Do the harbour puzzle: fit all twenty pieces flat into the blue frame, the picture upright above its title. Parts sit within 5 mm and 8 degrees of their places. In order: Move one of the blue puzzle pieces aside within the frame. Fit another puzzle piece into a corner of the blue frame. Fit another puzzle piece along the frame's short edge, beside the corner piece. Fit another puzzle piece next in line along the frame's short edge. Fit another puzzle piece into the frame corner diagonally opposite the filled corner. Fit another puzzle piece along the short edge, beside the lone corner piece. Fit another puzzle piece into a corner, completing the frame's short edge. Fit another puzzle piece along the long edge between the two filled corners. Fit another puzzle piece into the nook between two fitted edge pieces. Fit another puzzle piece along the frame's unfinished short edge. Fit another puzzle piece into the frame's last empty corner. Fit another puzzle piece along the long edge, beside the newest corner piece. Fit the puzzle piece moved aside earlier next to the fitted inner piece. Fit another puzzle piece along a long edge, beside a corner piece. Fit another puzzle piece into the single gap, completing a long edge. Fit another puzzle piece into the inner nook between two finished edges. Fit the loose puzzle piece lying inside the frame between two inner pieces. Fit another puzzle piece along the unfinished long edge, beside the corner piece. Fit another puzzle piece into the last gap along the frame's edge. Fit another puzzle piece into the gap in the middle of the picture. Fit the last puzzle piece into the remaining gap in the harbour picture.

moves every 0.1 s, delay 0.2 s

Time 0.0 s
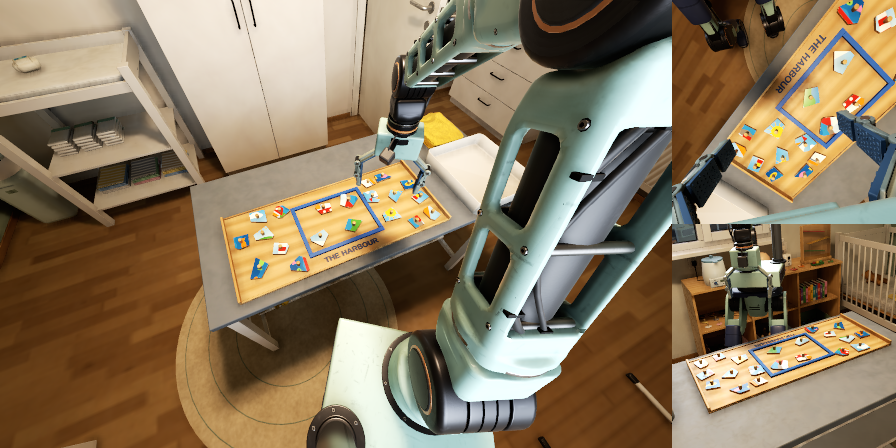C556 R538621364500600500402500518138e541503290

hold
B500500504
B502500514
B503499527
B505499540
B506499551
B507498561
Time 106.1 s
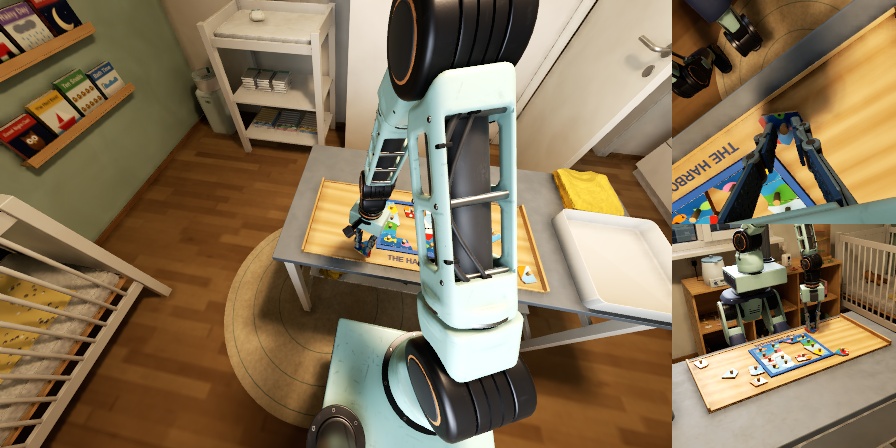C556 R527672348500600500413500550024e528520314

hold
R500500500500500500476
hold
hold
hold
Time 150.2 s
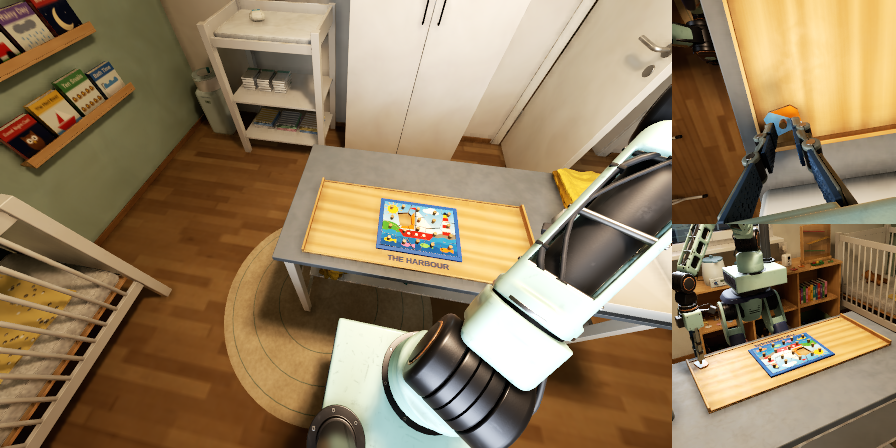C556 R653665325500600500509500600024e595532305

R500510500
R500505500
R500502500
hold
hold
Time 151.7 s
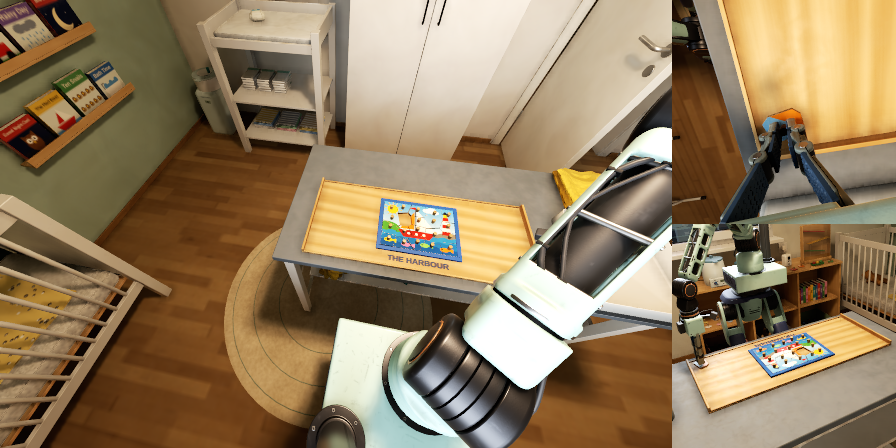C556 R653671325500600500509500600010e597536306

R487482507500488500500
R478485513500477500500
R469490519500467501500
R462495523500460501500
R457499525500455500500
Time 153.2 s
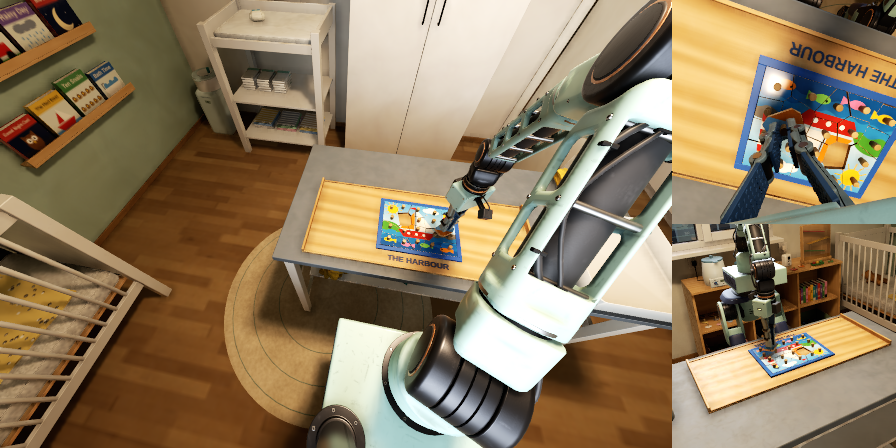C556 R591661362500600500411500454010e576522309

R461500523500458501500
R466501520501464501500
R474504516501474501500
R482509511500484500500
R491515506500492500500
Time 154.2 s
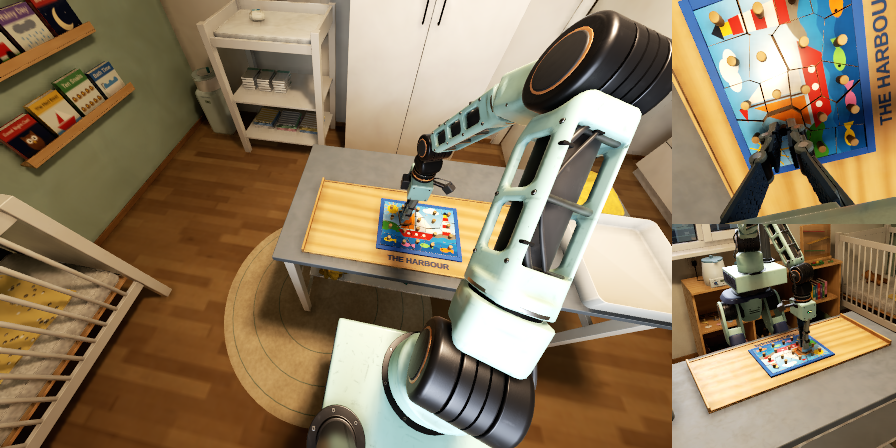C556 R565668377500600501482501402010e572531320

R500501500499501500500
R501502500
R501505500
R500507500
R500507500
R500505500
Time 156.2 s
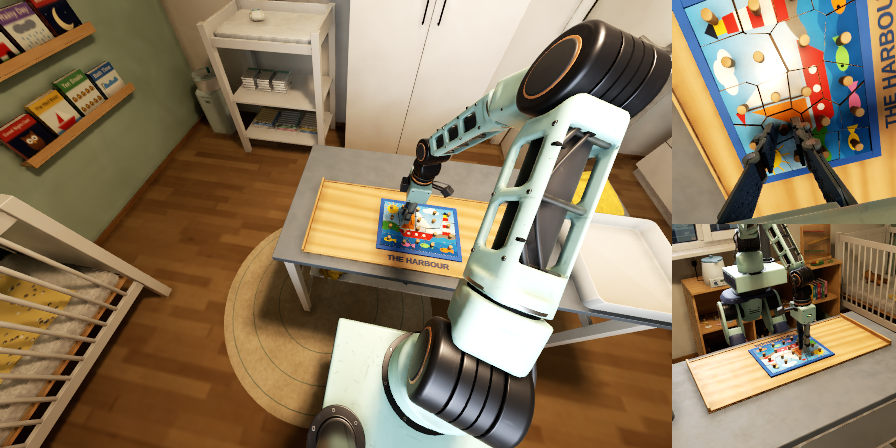C556 R566671377500600500481500402024e572533322

R513468491
R523466485
R532466481
R541467475
R545471472
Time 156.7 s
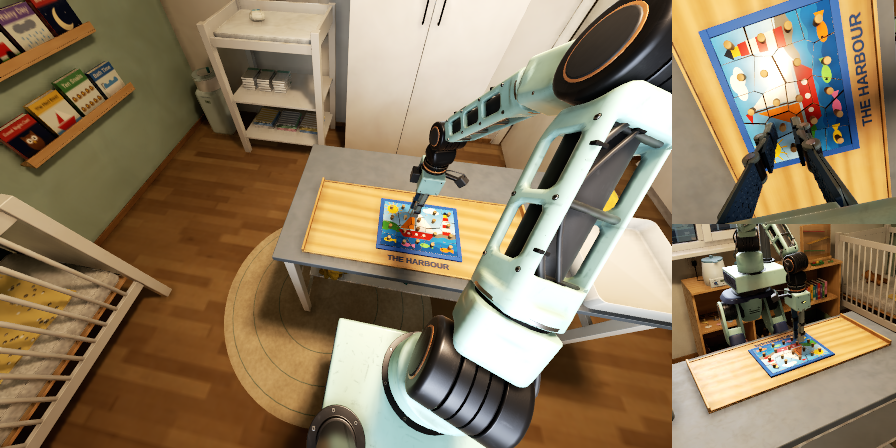C556 R571656373500600500481500402024e574524312

R549482470
R548494470
R549500470
R548501471
R549500470
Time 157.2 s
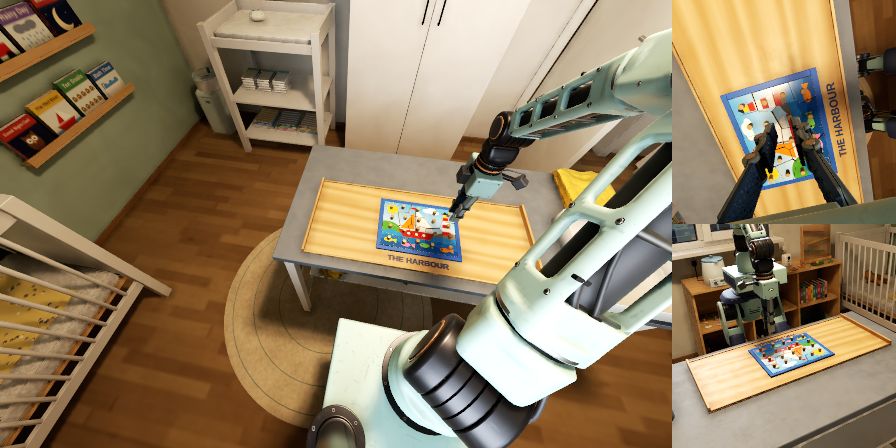C556 R596644358500600500481500402024e582515295

R548500470
R547500471
R545501472
R540500476
R532500481
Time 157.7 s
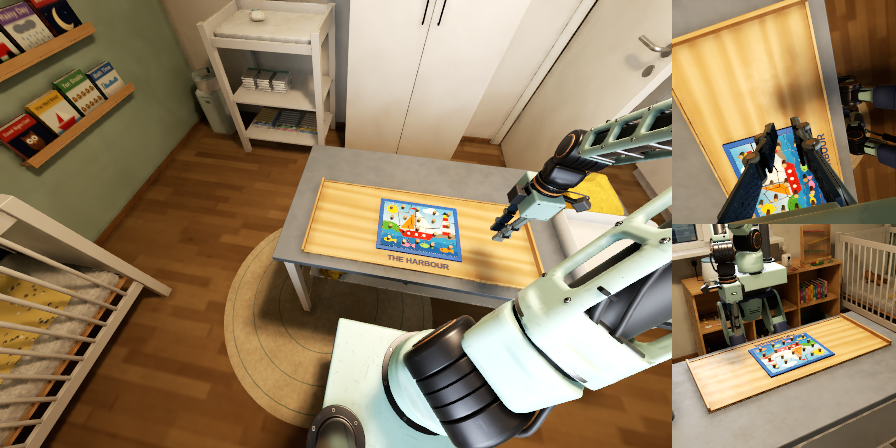C556 R622644342499600500481500402024e591516285

R521500487
R512500492
R506500497
R502500499
hold
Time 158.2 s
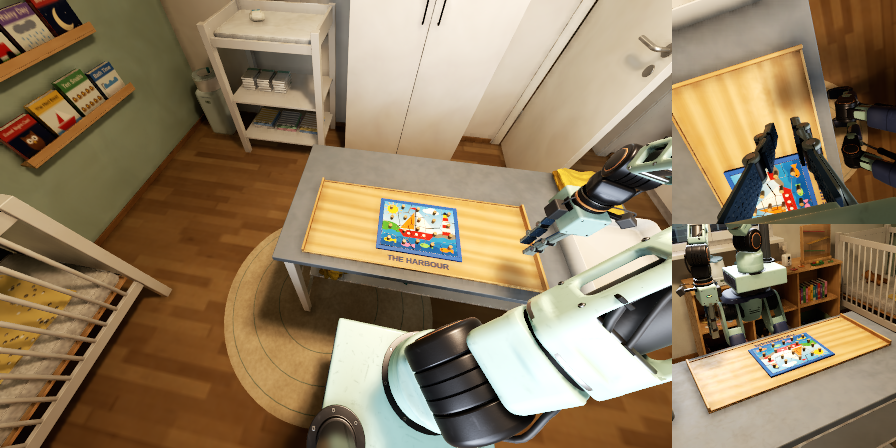C556 R638644333499600500481500402024e597518279

hold
hold
hold
hold
hold
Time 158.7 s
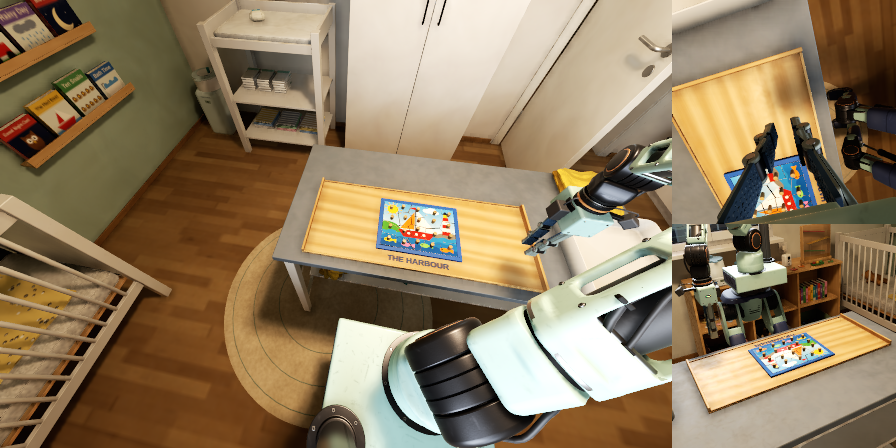C556 R638644333500600500481500402024e597518279

hold
hold
hold
hold
hold
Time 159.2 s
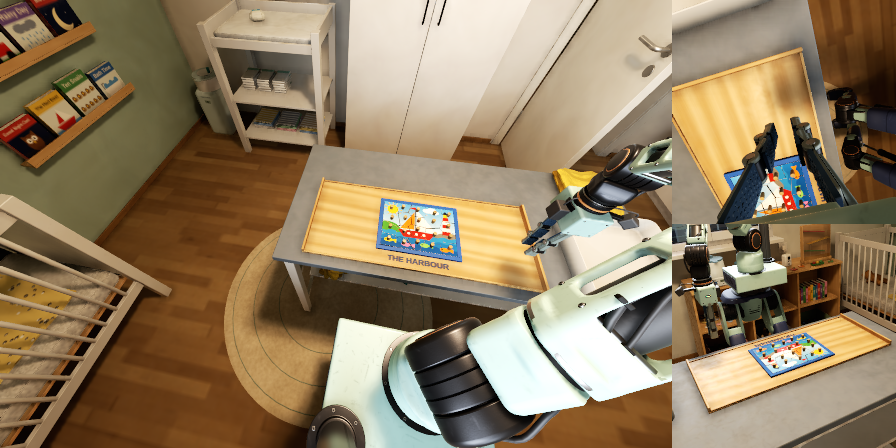C556 R638644333500600500481500402024e597518279

done
